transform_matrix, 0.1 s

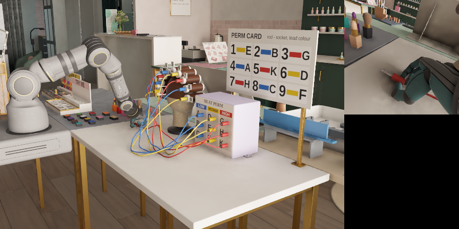R 581 187 -2, 2 47 -88, 100 0 3, 5, tips 15 26 90, 15 51 92, 6 36 62. Base. Camera -204 -1298 486, 53 81 -25, 83 -55 0
matrix: -0.018 1.000 0.024 0.581 0.882 0.004 0.471 0.187 0.470 0.029 -0.882 -0.002; gripper: 0.005; thumb: 0.015 0.026 0.090; index: 0.015 0.051 0.092; middle: 0.006 0.036 0.062
base: 0.000 0.000 0.000

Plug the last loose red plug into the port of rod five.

matrix: -0.017 1.000 0.024 0.581 0.882 0.004 0.470 0.188 0.470 0.029 -0.882 0.001; gripper: 0.002; thumb: 0.015 0.027 0.089; index: 0.016 0.048 0.090
